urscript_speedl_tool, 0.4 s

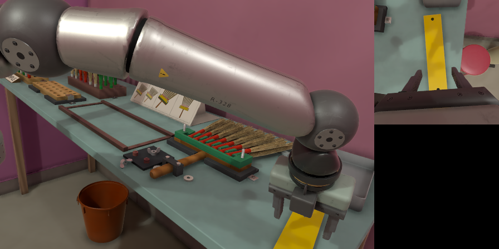R 226 306 395, 21 93 31, 83 0 -56, 72. Camera 373, 3 34 94, 100 -8 0

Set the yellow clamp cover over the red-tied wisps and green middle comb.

speedl(in_tool([0.022, -0.005, 0.024, 0.00, -0.13, 0.00]), a=5)
rq_move(98)
